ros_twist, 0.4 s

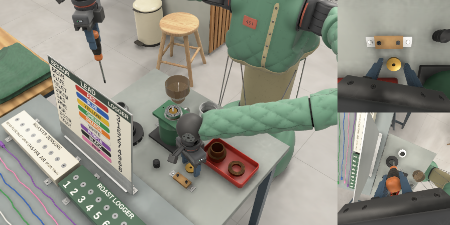R 768 -305 403, 0 1 -100, -91 -41 -1, 29. L 779 44 14, 0 0 -100, -39 -92 0, 57. Camera 1343 394 989, -55 -42 -72, -56 83 -5

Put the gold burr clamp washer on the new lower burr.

right_twist: {linear: {x: 0.000, y: 0.000, z: 0.000}, angular: {x: 0.00, y: 0.00, z: 0.00}}
right_gripper: {position: 0.023}
left_twist: {linear: {x: -0.001, y: 0.001, z: -0.003}, angular: {x: 0.00, y: 0.00, z: 0.00}}
left_gripper: {position: 0.020}
